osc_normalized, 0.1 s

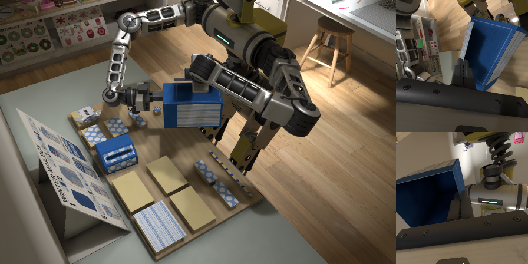R 336 -9 165, -87 50 0, -50 -87 0, 2. L 295 107 303, -36 -65 -67, 34 58 -74, 0. Base. Camera 854 924 1018, -41 -59 -70, -83 56 2

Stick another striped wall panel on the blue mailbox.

[0.000, 0.000, 0.000, 0.000, 0.000, 0.000, 1.00, -0.008, 0.002, 0.002, 0.000, 0.000, 0.000, 1.00, 0.000, 0.000, 0.000]
